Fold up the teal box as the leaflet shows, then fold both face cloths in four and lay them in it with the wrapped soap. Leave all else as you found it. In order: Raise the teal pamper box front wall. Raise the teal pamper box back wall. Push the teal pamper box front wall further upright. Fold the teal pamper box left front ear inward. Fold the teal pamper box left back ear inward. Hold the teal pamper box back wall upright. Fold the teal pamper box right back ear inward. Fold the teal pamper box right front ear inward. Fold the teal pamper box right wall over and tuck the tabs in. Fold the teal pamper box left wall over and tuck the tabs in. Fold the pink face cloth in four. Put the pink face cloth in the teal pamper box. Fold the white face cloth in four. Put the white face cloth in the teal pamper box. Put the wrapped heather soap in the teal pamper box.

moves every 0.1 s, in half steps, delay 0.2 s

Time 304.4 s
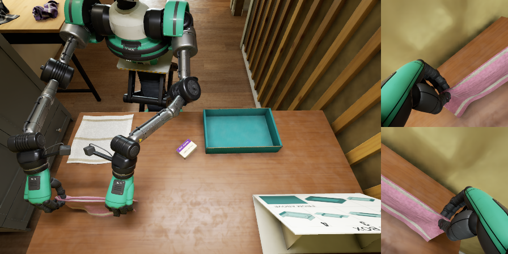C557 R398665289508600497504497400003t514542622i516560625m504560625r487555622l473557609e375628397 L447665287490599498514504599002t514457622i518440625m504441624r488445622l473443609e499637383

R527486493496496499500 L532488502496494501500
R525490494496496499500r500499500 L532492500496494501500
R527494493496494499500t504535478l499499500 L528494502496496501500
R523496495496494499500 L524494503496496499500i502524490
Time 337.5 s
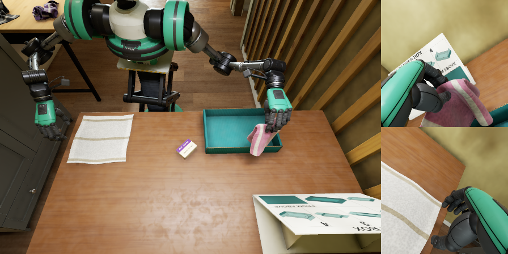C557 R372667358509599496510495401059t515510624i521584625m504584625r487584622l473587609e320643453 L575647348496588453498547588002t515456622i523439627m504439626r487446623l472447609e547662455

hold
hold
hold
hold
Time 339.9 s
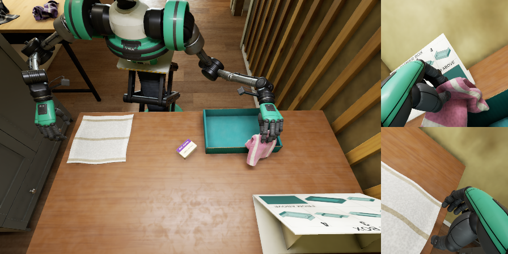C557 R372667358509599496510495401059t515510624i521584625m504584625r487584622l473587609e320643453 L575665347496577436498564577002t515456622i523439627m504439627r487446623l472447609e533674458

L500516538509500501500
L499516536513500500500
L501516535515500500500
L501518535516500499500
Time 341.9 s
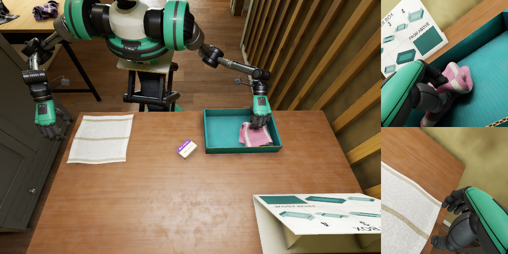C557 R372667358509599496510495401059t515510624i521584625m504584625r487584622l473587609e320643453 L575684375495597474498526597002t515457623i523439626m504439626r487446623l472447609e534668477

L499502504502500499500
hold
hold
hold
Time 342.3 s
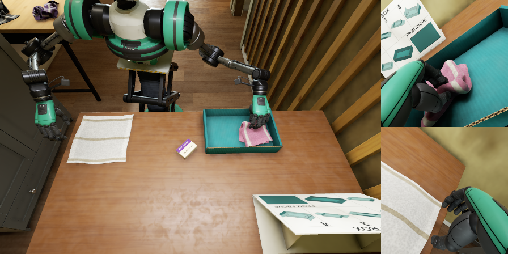C557 R372667358509599496510495401059t515510624i521584625m504584625r487584622l473587609e320643453 L574685377495597477498523597002t515457623i523439626m504439626r487446623l472447609e534668478

Lt505466481i497526489m501514494r500502499
L502498499t503480491i498518494m501511496r500500499l500498500
Lt500499500i498507498m501505498r500497499l500495500
L501498502t500506502i499503499m500503499r500496499l500494500
Lt499508501i498502498m500501498r500494499l500494500
L501498502t499507500m500501498r500496500
Lt500506500i499499499m500499499r500496500l500495500
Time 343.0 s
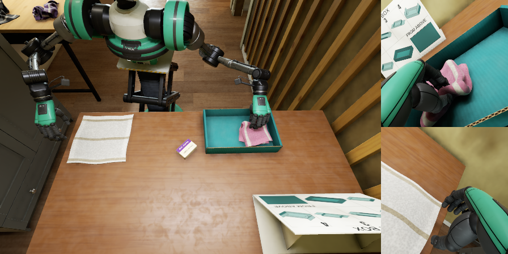C557 R372667358509599496510495401059t515510624i521584625m504584625r487584622l473587609e320643453 L575685377495597477498523597008t515463625i521440626m504440626r487443621l472441609e534668478

L501498502t500505499i500498499m500498499
L501498502t500505499i500495500m500495500r500496500l500495500
L501496504502500499500t500502500
L501494504t500503501i501494501m500494501r500494500l500495500
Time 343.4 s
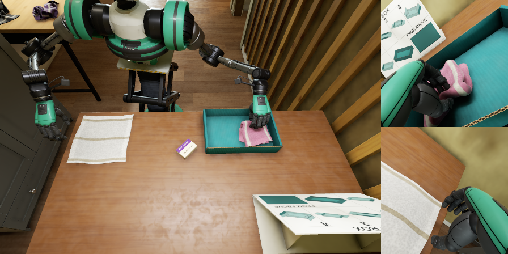C557 R372667358509599496510495401059t515510624i521584625m504584625r487584622l473587609e320643453 L575684377495597477498523597016t515471624i520439625m504439624r487438621l472436609e534667478

L499492504503500501500
L500486506503500501500t500504500i500494500m500494500r500494500l500494500
L499476509504500501500i500496500
L500464513t500503500i500497500r500497500
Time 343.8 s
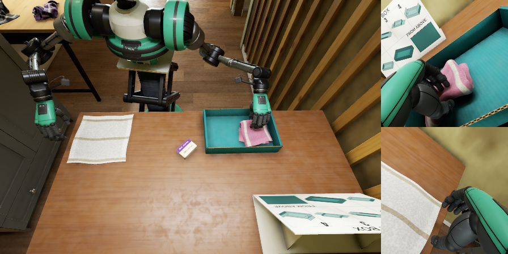C557 R372667358509599496510495401059t515510624i521584625m504584625r487584622l473587609e320643453 L575683378495598479498521598026t515474625i521433625m504433625r487432621l472431609e535667478

L499456515t500504500i500497500m500497500r500497500l500497500
L497454516502500499500t500505500i500496500m500496500r500496500l500496500
L494456513
L485460507i500497500m500497500r500497500l501497500
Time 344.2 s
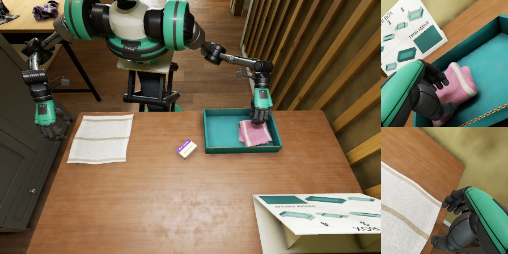C557 R372667358509599496510495401059t515510624i521584625m504584625r487584622l473587609e320643453 L575676381495598480498520598035t515478625i521428625m504428625r487428621l472426609e537665479

L477468499503500501500
L469472495t501502500i500498500m500498500r500498500l500498500
L469474495
L472476496502500499500t500502500i500498500r500498500l500498500
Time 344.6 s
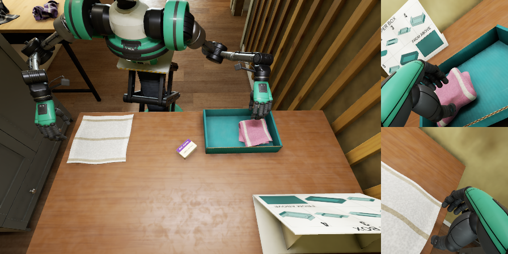C557 R372667358509599496510495401059t515510624i521584625m504584625r487584622l473587609e320643453 L571669382495598482497518598042t515481625i521425625m504424625r487424621l473422609e538663479

L475478495i500499500m500499500l500499500
L477480495502500499500t500501500i500499500l500499500
L480482496503500501500t500501500
L480484498t500501500i500499500m500499500r500499500l500499500
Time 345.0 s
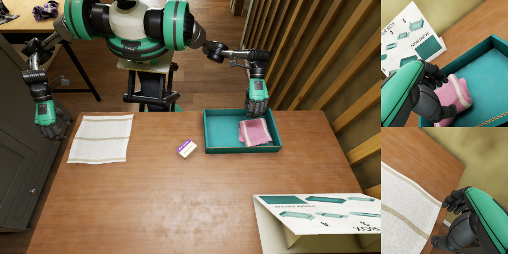C557 R372667358509599496510495401059t515510624i521584625m504584625r487584622l473587609e320643453 L566664381495598483497517598045t515483625i521423625m504423625r487422621l472420609e540663479

L482484497t500501500
L487488498
L493494498
L498498501502500499500
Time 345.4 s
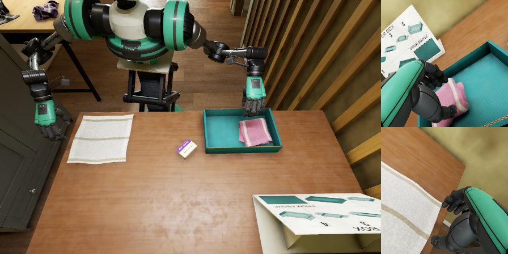C557 R372667358509599496510495401059t515510624i521584625m504584625r487584622l473587609e320643453 L562661380495599484497516599047t515484625i521422625m504422625r487421621l472420609e541662478

hold
L500500500
hold
hold
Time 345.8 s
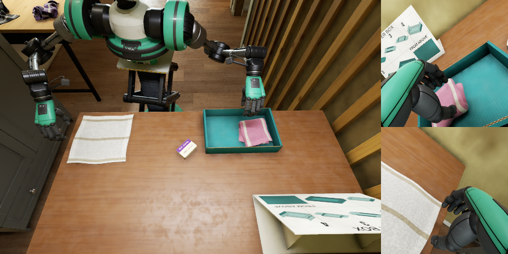C557 R372667358509599496510495401059t515510624i521584625m504584625r487584622l473587609e320643453 L561660380495599485497515599047t515484625i521422625m504422625r487421621l472420609e541661478

B499500500
B491499500
B476497500
B459494500
B449493500
B447493500
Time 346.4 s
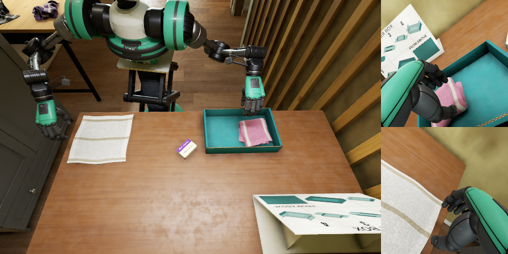C557 R373668360509600497510496401059t515510624i521584625m504584625r487584622l473587609e320643456 L561661382495599485497515599047t515484625i521422625m504422625r487421621l472420609e542661481

B454494500
B469495500
hold
hold
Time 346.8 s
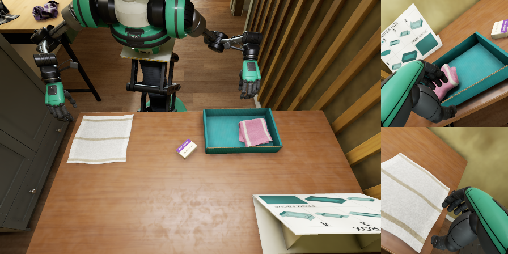C557 R373667383509599495510494401059t515510624i521584625m504584625r487584622l473587609e320643477 L561660406495599484497516599047t515484625i521422625m504422625r487421621l472420609e542661502

hold
hold
hold
hold
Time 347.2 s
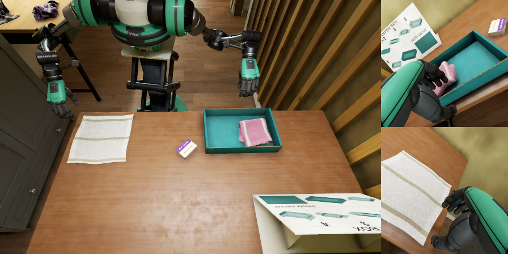C557 R372668384509599496510495401059t515510624i521584625m504584625r487584622l473587609e320643480 L561661406495599485497515599047t515484625i521422625m504422625r487421621l472420609e542662505

hold
hold
hold
hold
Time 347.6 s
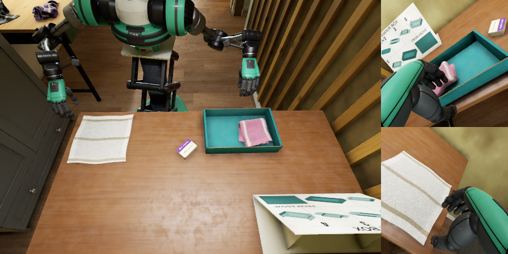C557 R373667385509599496510495401059t515510624i521584625m504584625r487584622l473587609e320643480 L561660408495599484497516599047t515484625i521422625m504422625r487421621l472420609e542661505

L498498501
R499500498 L487498492t500501500i500499500m500499500l500499500
R500500494 L474498483500502500500r500499500
R501500491 L467498477
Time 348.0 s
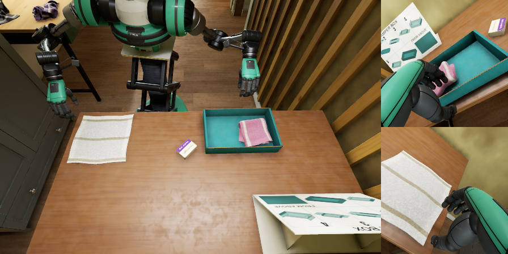C557 R373667385509599496510495401059t515510624i521584625m504584625r487584622l473587609e320643480 L561660407495599485497515599047t515484625i521422625m504422625r487421621l472420609e542661505

R501500489 L465498476501504502500t500501500i500499500l500499500
R501498489 L464496474
R501498491 L462496474501504502500t500501500m500499500r500499500l500499500
R499500492 L460496473
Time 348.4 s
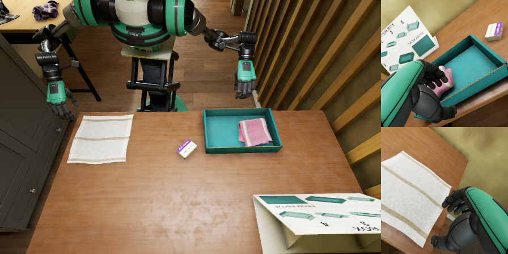C557 R373668383509599496510495401059t515510624i521584625m504584625r487584622l473587609e321644479 L555660403495599485499515599049t515485625i521421625m504421625r487420621l472419609e543661503

R499500490 L457496472503504501500t500501500i500499500l500499500
R501500489502500499500 L454496468
R503500489 L452496467501504502500t500501500i500499500m500499500r501499500l500499500
R502500487 L449496464t500501500i500499500
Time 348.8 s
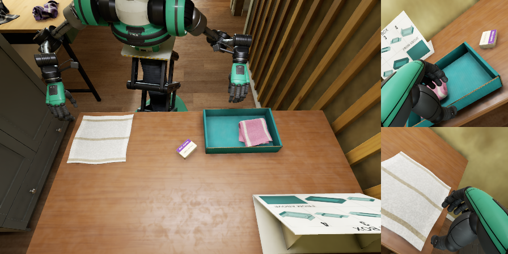C557 R373668382509599496510495401059t515510624i521584625m504584625r487584622l473587609e322645477 L547659398493599486501514599050t515486625i521421625m504420625r487420621l472418609e546660499

R500498485 L446496463501504502500t500502500i500499500m500498500r500498500l500499500
R500498485 L444496461501504502500i500499500
R500500487 L440496463501504502500i500498500l500499500
R500502487501500502500 L435498462501506502500
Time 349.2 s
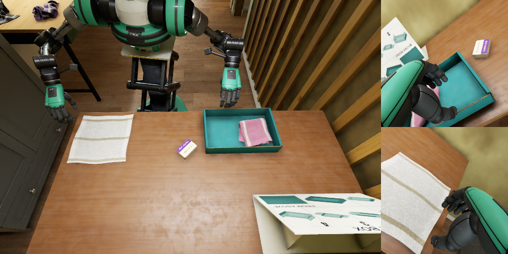C557 R373668379509600497510496401059t515510624i521584625m504584625r487584622l473587609e323646474 L538659391492599487503513599052t515487625i521420625m504419625r488419621l472417609e550657492

R501500485 L432498463t500501500r500499500l500499500
R501500485 L427500462503504501500
R501500485 L421500464m500499500
R501502485502500499500 L416502468503500501500
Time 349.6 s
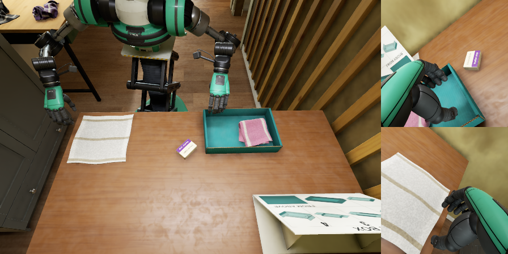C557 R373668376509600497510496401059t515510624i521584625m504584625r487584622l473587609e325647471 L524658382491599488507512599055t515488625i521418625m504418625r487418621l472415609e555653483

R501502485 L414504473t500501500r500499500e524438436
R500502487 L417504476503500501500e520432433
R501504489 L421504477e512436431
R500504487 L426506478503500501500i500499500m501499500l500499500e488484428
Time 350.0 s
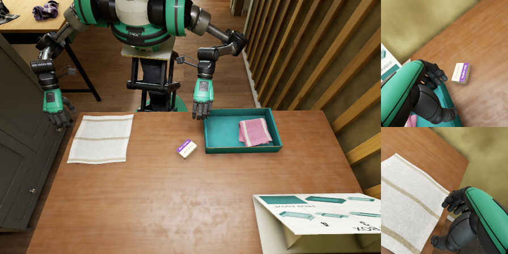C557 R373668373509600498510497401059t515510624i521584625m504584625r487584622l473587609e327647468 L508659376491599490507510599056t515489625i521418625m503417625r487417621l472415609e560643470

R502502487 L423506476e462534426
R502502487 L417506476m500499500e442564422
R502502487 L412504475503500501500e431562423
R500504487 L412506475t500501500i500499500r500499500
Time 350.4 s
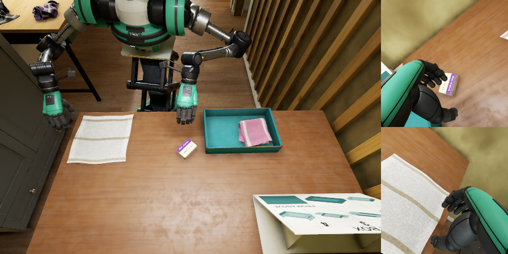C557 R374669370509600498510497401059t515510624i521584625m504584625r487584622l473587609e328648466 L493660371491599492507508599057t515489625i521417625m504417625r487416621l472414609e559638456

R500502485500500500500 L412504475502500499500
R500504487 L416510481m500499500l500499500
R502502487 L419510484502502499500
R503504489 L424512486
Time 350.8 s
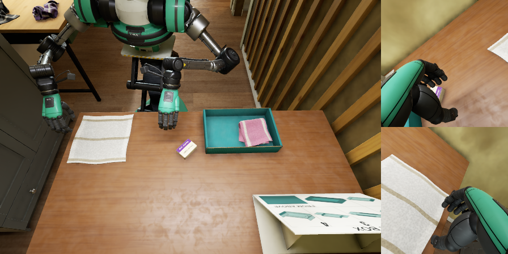C557 R374670368509600498510497401059t515510624i521584625m504584625r487584622l473587609e329648464 L475662366491599494507507600059t515490625i521416625m504416625r487416621l472414609e544649441

R501506489502500499500 L427512488503500501500
R499506490 L430514491
R501506491 L433516494502498499500
R501506491501498502500 L438518497
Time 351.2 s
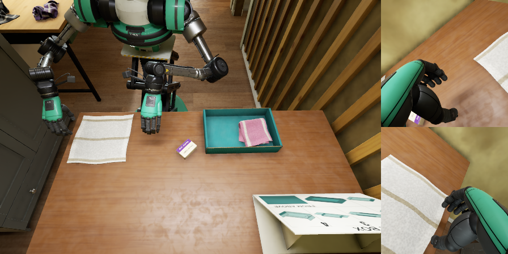C557 R374671365509600499510498401059t515510624i521584625m504584625r487584622l473587609e331649462 L459664363491600496507505600059t515490625i521416625m504416625r487415621l472413609e531653431

R501506491 L441518500503500501500
R502506493 L446518501
R502508493 L448518502
R500506494 L450518501502498499500
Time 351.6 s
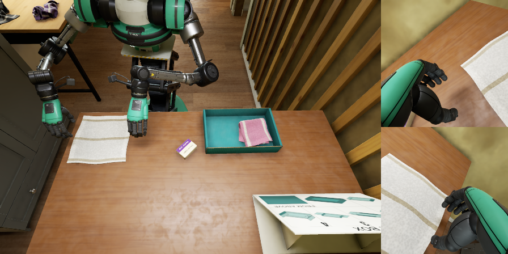C557 R374672363509600500511499401059t515510624i521584625m504584625r487584622l473587609e332649461 L446668362491600497507503600059t515490625i521416625m504416625r487415621l472413609e520656427

R500506494 L454516500
R500504494 L456514501
R501506496 L459514503
R501504496 L461514502
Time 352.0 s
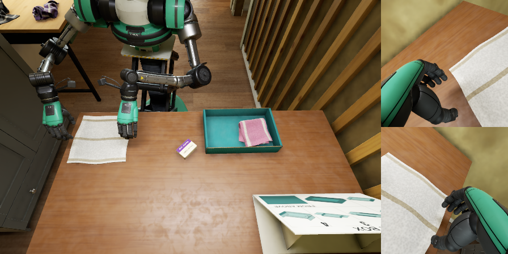C557 R374673362508600500511499401059t515510624i521584625m504584625r487584622l473587609e333649460 L436671362492600499506502600059t515490625i521416625m504416625r487415621l472413609e512657424

R501506496500498500500 L462514500503500501500
R501504496 L469510501e479496492
R501502497 L482506502
hold
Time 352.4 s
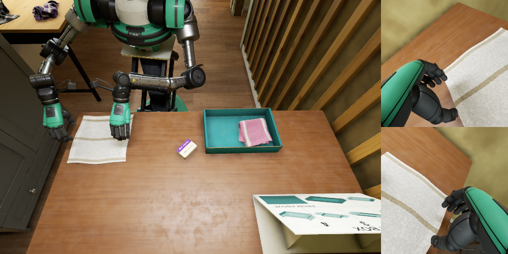C557 R374675361508600500511499401059t515510624i521584625m504584625r487584622l473587609e334650459 L428674362491600499506501600059t515490625i521416625m504416625r487415621l472413609e505658423

hold
hold
R500516500 L502514499
R500532500 L502530499
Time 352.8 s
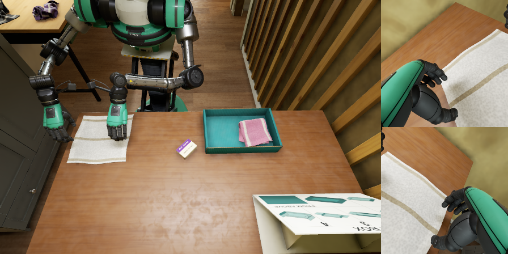C557 R375675360508600500512499401059t515510624i521584625m504584625r487584622l473587609e334650459 L426675362491600500506501600059t515490625i521416625m504416625r487415621l472413609e504657423

R502542499 L502542499
R501538497 L500540500
R502540499 L502540499
R500536500499502498500 L502536499
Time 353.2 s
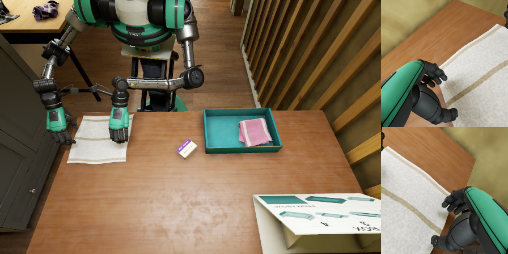C557 R375681360508600500512499401059t515510624i521584625m504584625r487584622l473587609e334651460 L426681362491600500506501600059t515490625i521416625m504416625r487415621l472413609e504659424

R500524500 L502524499
R500510500500500500500
hold
L500498500
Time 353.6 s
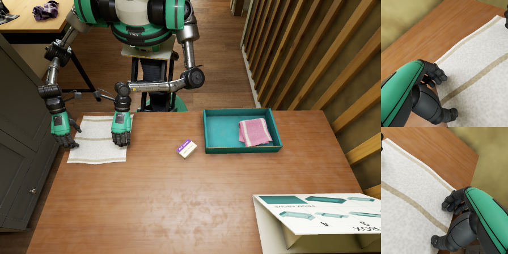C557 R375687360509600500511499401059t515510624i521584625m504584625r487584622l473587609e335654461 L426688362491600500506501600059t515490625i521416625m504416625r487415621l472413609e505661426

hold
R500500500 L498502501
R498506501 L498508501
R500510500 L498512501
R500510500 L500510500
R501510502m500501500 L499508498
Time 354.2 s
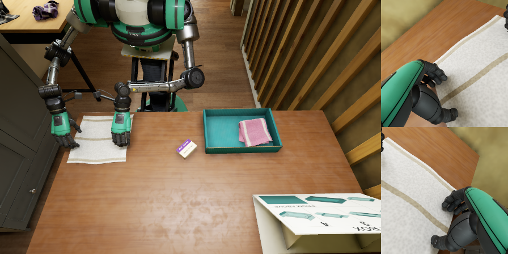C557 R375688360509600500511499401059t515510624i521584625m504584625r487584622l473587609e335654461 L426688362491600500506501600059t515490625i521416625m504416625r487415621l472413609e505661426

L499508498
L497508499
Rm500501501r501501500 L498510501
R500508500 Lt501500500
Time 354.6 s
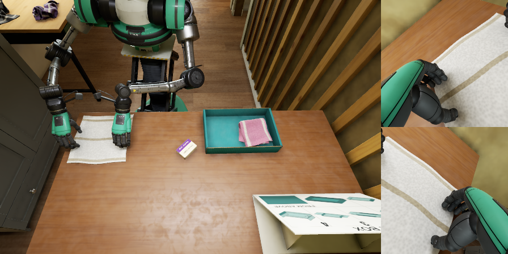C557 R375688360509600499511498401060t515510624i521585625m504584625r487584622l473587609e335654462 L426690362491600499506501600060t515491625i521416625m504416625r487415621l472413609e505662427

Rm501501501 Lm501499501
Rt500499500
hold
Rm500502501
Rt500502500i500497500m500499501r500498500l500498500 Lt501497500i500502500m500502501r500502500l501503500
Rt501512499i500494500m500497500r500494500l500494500 L500508500t501487499i499507500m500503500r500506500l501507500
Rt501524497i499488499m500494499 Lt502473496i499514499m500507499
Rt502531494i499485498m500490499r500495500l499496500 Lt503466492i499518497m500511498r500506500l500505500
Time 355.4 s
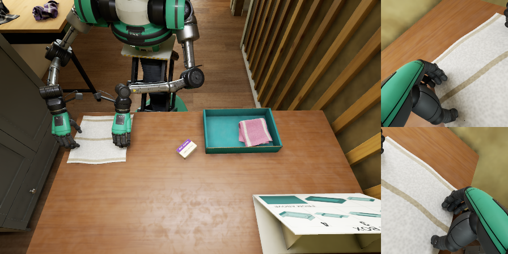C557 R375688360509600499511498401058t515510624i521583625m504584625r488584622l473585610e336654462 L426690362491600499506502600059t515490624i521417625m504416625r487416621l473415609e505662427

Rt501519496m500491499r500494500l499495500 Lt501479495i500513498m500510499r500507500l500506500
Rt500505499m500492500r500491500l500492500 Lt500496500m500508501r500510500l500509500
Rt499495502i500498500m500494500r500491500l500491500 Lt498522506i501491503m500499503r500501500l500501500
Rt498477505i501511502m500505502r499504500l500504500 L501506502t498526505i501482502m500492502r500493500l500493500
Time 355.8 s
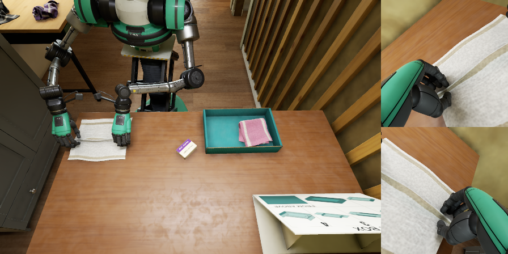C557 R375689360509600499511498401018t517539620i520569624m504574623r488576622l472578610e336654462 L425690361491600499506502600013t517459619i520435623m504427623r487425621l473423609e505662427

R500500500500500500500t499478504i501515502m500510503r499511500l500509500 L500500500500500500500t499521503i500486501m500490502r500490500
Rt499481502i501515501m499512502r499512500 Lt499514501i500491500m500490502r500492500
Rt500487500i500509500m499509501r500505500 Lt500510500m500493501r500498500
Rt500491500i500499500m499506501r501500500 Lt500508500i500501500m500494501r500501500
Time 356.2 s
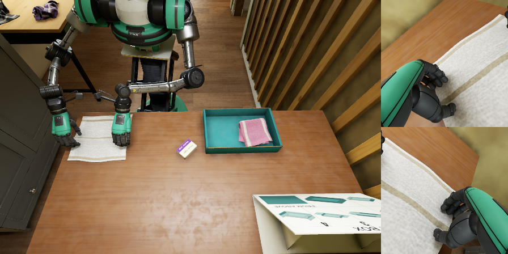C557 R375688360509600499511498401044t515519624i521580626m504577625r487579622l472580610e335654462 L425689362491600498506502600047t515482624i521420625m504422625r487420621l473419609e505662427

Ri500496500m500505501
Rr500498500 Lm499495501
Rt500498500 Li500501500
R499506498 L499506498t500501500
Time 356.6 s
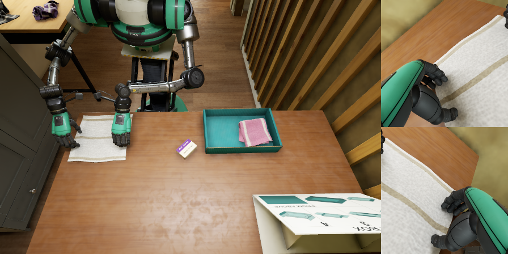C557 R375688360509600499511498401056t515510624i521581626m504581625r488581622l473582610e335654462 L425689361491600498506502600055t515490624i521420625m504419626r487419621l473418609e505662427

Rt499501500m500503501 Lt500499500
R500506500 L500508500m500497500
R500508500t499502500 Lt500498500
Rt500503500m500502501 Lt500498500
Lt500497500m500498501
Rt500504500 L501508497t500497500
Lt500496500m500499501
Rm500501501
Rt499503500 Lt500496500m500499501
Rt499503499m500501500 Lm500500501
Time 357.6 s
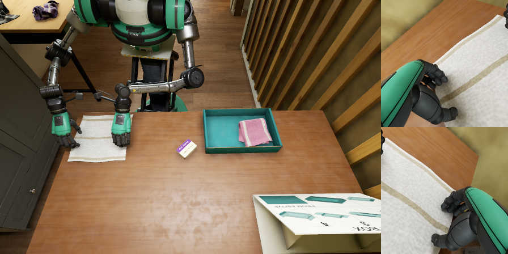C557 R375688360508600499511498401053t515513625i521580626m504581626r487580622l473582610e335654462 L425690361491600498506502600053t515488624i521420625m504419625r487420621l473418609e505662427

Lt500497500
Rm500501500 Lt500497500
Rt500501500m500500501
R500508500t500502501i500497500m500497501r500498500l500498500 Li500501500r500503500l500502500
Rt501510500i499495500m500498500r500495500l500495500 Lt501484498i500508499m500504499r500506500l500505500
R500510500t502523496i499488498m500494499r500495500 Lt502472494i500515498m500508499
Rt503531492i499484497m500491498r500495500l500495500 Lt502468491i500517497m500511498r500505500l500505500
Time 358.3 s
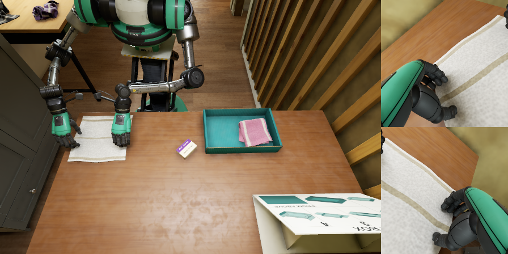C557 R375688360508600498511497401049t515516624i521579626m504580626r487579622l473581610e335654462 L425690361491600498506503600050t515485624i521421625m504420625r487421621l473419609e505662427

Rt502521494m500491498r500495500l500495500 Lt501481494i500512498m500510499r500506500l500506500
Rt500504500i500494500m500493500r500493500l500493500 Lt498518505i500494502m500501501l500504500
R501506502t499493503i500499501r500493500l500493500 L501506502t498529507i500486502m500495502r500497500l500497500
R500500500500500500500t499492504i500500501r500494500l500494500 L500500500500500500500t498527505i500487502m500493502r500494500
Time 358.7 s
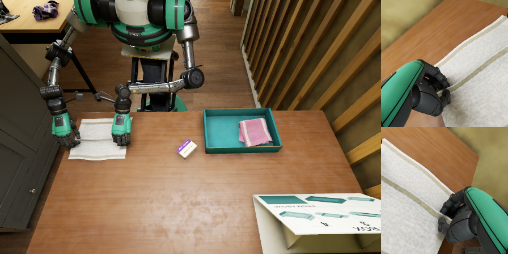C557 R375689359509600498511497401009t517544618i520564623m504571623r487572622l473574610e336654462 L425690361491600498506503600007t517456618i521437623m504430623r487428621l473427609e505662427

Rt499496502i500499500m500497501r500495500l500495500 Li500492501m500492503r500493500
Rt499499501 Lt499509501m500494502r500497500
Rt500502500i500498500r500497500l500498500 Li500501500r500500501l500499500
Ri500498500m500498500l500498500 Lr500501500
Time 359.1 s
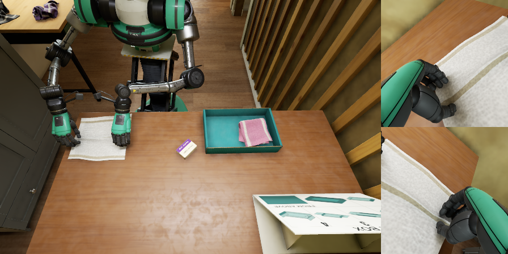C557 R375689359508600498512497401014t516536622i520564624m504568624r487565622l473566610e336654462 L425690361491600498506503600043t515482624i521423626m504425625r487423621l473423609e505662427

Rr500498500
Rt499498500r500498500l500498500 Lr500501500
Rt499498501 Lt500502500i500502500m500498501r500501500
R500504500t500510497i500494499m500496500 L500506500t500495500i500506500m500504500r500505500l500504500
R500506500t502524489i500487495m500492498 L500508500m500505500r500505500
R500508500t504534481i500481492m500489496r500498500l500499500 Lt500494500i500506500m500505500r500505500l500504500
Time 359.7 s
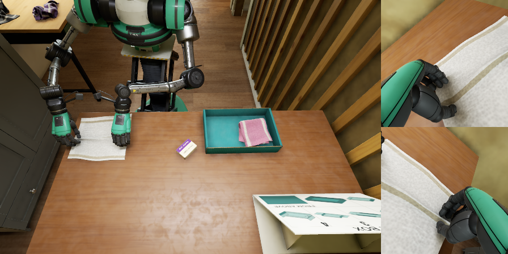C557 R375689359508600498512497401012t516537622i520562624m504566624r487561622l473563610e336654462 L425690361491600498506503600043t515483625i521425626m504425625r487424622l473422609e505662427

Ri499482493m500489496l500498500 Lt500494500i500506500m500505500r500505500l500504500
R500508500 Lt500494500i500506500m500505500r500505500l500504500
Ri498481492m501489496r500499500l500498500 L500508500t500494500i500506500m500505500r500505500l500504500
Rt504529482i500480491r500498500l500498500 Lt500493499i500506499m500505500r500505500l500505500
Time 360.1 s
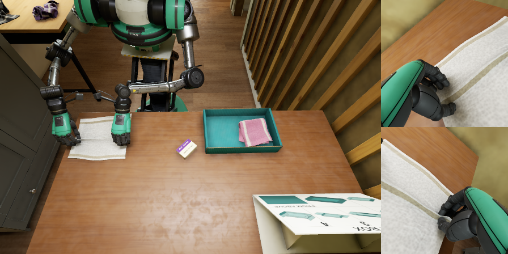C557 R375689359508600498512497401002t517544620i522559624m504562624r487559622l473562610e336654462 L425690361491600498506503600033t515479625i521432626m504430625r487430622l473427609e505662427

Rt504530482i501479491m501489496l500498500 Lt499493499i500506499m500505500r500505500l500505500
R498510501 Lt499493499i500506500m500505500r500505500l500505500
Rr500499500l500499500 Lm500504500r500505500l500506500
Rt502530482m501488496r500499500l500499500 Lt500496500i500504500m500504500r500505500l500505500
